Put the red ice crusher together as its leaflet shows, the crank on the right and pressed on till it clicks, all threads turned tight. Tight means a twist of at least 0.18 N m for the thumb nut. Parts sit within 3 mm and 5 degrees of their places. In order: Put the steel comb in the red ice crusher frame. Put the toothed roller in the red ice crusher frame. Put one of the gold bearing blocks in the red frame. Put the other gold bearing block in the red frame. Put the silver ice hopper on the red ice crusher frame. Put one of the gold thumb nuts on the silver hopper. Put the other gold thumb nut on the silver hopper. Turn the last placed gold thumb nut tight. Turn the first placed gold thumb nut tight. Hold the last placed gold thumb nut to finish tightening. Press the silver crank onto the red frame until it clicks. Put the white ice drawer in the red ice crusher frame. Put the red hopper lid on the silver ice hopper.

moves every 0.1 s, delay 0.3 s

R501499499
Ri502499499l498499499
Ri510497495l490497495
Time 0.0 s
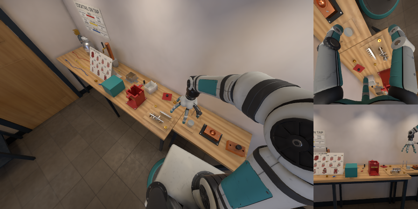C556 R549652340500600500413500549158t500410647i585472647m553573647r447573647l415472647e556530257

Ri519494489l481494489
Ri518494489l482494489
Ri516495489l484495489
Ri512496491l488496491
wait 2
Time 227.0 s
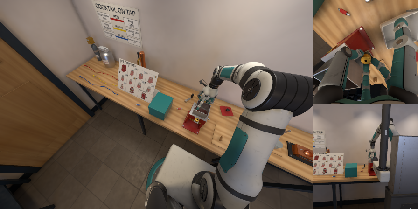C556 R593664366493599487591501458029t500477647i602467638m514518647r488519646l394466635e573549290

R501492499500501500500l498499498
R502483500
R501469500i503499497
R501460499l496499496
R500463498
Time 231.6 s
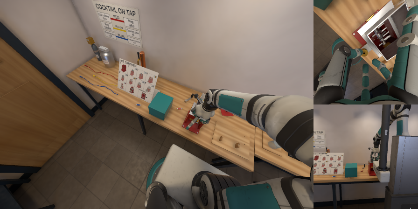C556 R572657328507599512585500447036t500474647i613463629m515521647r485521646l388463629e559528244

R501508498
hold
hold
hold
Rt500504500m498497500r502498500
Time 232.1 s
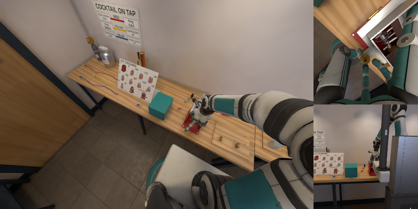C556 R572664328507599512585500447036t500474647i613463629m515521647r485521646l388463629e559529249

Rt500507500m496494500r504495500
Rt500510500m494492500r506492500
Rt500505500m497496500r506492500
Rt500500499m497495500r503496500
Rt500509495i499500501m496494496r504495496l500500501
Rt500523487i497501503m489484489r510486489l505502504
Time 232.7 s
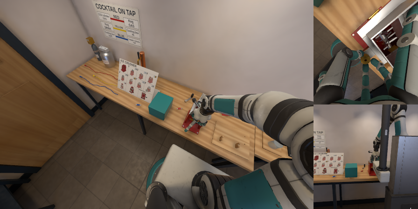C556 R572664328507599512585500447023t500480648i613463629m511515647r489516647l388463629e559529249

Rt500533477i494502506m483477480r516478481l506502505
R500499499500503501500t500535474i493503507m482476478r517476479l508503507
R501499499501507501500i493503506m483475478l505502504
R501499499501511502500t500533475i493502505l503501502
R501499499501514502500i495502504l502500501
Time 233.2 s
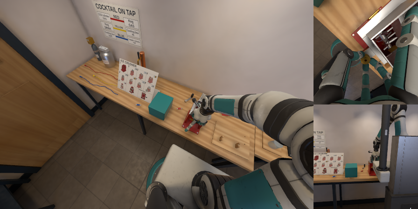C556 R572664328507599512584501446018t500482646i608465634m510514646r490514646l396466637e559529249

R501499499501516502500r515475480
R501498499501516502500
R501498499501516502500
R501499500502516501500t500534474m479477478r513474480l497499498
R501499500502515501500
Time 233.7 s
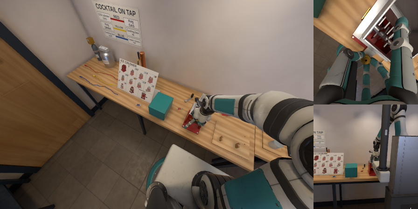C556 R572664328506599512570504429018t500482646i600468640m512513646r493515646l403468642e559529250

R501498499501514502500
R501498500501510502500i499500500r511473480
hold
hold
Rt501527482i499500501m483482485r509479486
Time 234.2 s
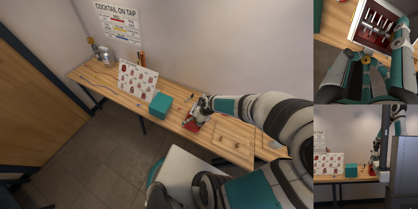C556 R572664327506599512548507413018t500482646i600468640m512512646r493515645l403468642e559529249

Rt500510495i500500501m494494496r503492496l499500500
Rt500499500m500500501r499500500
Rm500501500
Rt500500499i502500499r500500499
R501500499t500500499i503499498m500500499r500500499l501500501
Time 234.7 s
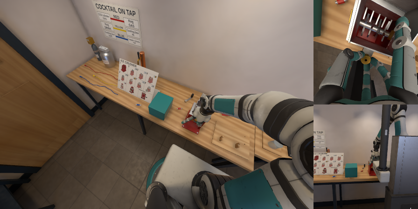C556 R571664328506599512548508413021t500481647i599468641m513513647r492516646l403468642e559529249

Rt500498499m502502499r499501499l500500501
Rt500497499m503504499r498502499
Rt500497500m502503500l499500500
Rt500499500i502499498r498501500l496499498
R501499499500499500500i507498494m499502500r498500501l493498495
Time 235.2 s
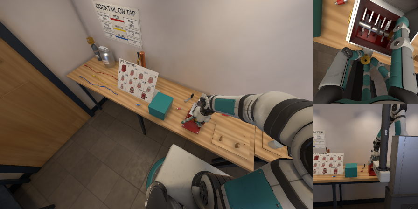C556 R572664328506599512548508412025t500478646i600468640m514515646r491518646l402468641e559529249

R501499499499492499500i508497494m499502500r497500501l493498495
R500499499499484498500l490497491
R500499499499477497500r498500501
R501499499498473496500
R501499499498474497500i504499497l494498495
